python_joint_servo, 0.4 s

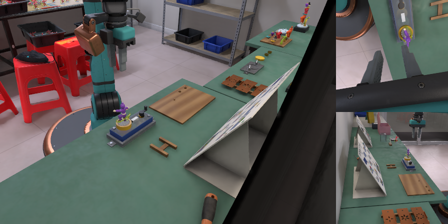R joints 50 -21 112 0 89 58, 306 -290 244, 0 0 -100, 95 -31 0, 34. Camera 668 -917 570, -24 79 -57, 94 33 6
arm.servo_j([0.871, -0.367, 1.953, 0.004, 1.553, 1.017])
arm.gripper.move(0.034)

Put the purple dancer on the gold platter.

arm.servo_j([0.770, -0.434, 1.983, 0.004, 1.590, 1.118])
